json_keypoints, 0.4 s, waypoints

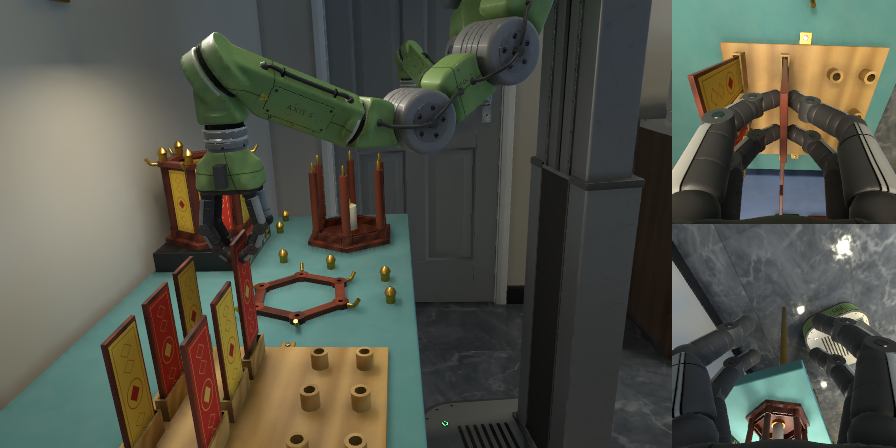R 152 -615 192, 0 0 -100, -90 43 0, 51, tips 18 -33 147, 18 33 147, -18 32 146, -18 -32 146. L 562 369 196, 1 0 -100, -99 13 -1, 1, tips 18 8 147, 18 -9 147, -18 -8 146, -18 9 146. Base. Camera 422 1071 455, 0 -95 -31, -100 2 -6
{"right": {"points": [151.3, -614.9, 311.7, 183.5, -630.4, 191.8, 119.9, -599.9, 191.6], "thumb": [18.3, -33.4, 146.6], "index": [18.4, 33.2, 146.5], "middle": [-18.4, 32.5, 146.4], "ring": [-18.4, -32.4, 146.3]}, "left": {"points": [561.3, 369.3, 315.7, 551.7, 370.2, 195.6, 572.3, 367.5, 195.8], "thumb": [18.4, 8.2, 146.6], "index": [18.4, -8.7, 146.9], "middle": [-18.4, -8.2, 146.3], "ring": [-18.4, 9.0, 145.8]}, "base": [0.0, 0.0, 0.000]}

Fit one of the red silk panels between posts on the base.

{"right": {"points": [151.5, -614.8, 311.5, 183.6, -630.2, 191.6, 120.1, -599.7, 191.3], "thumb": [18.3, -33.9, 146.5], "index": [18.4, 33.1, 146.6], "middle": [-18.4, 32.4, 146.3], "ring": [-18.4, -32.8, 146.1]}, "left": {"points": [561.6, 369.4, 321.7, 552.1, 370.1, 201.7, 571.9, 367.6, 201.8], "thumb": [18.4, -1.5, 142.3], "index": [18.4, 6.7, 140.0], "middle": [-18.4, 4.7, 140.4], "ring": [-18.4, -2.9, 140.4]}, "base": [-0.4, 0.2, 0.000]}
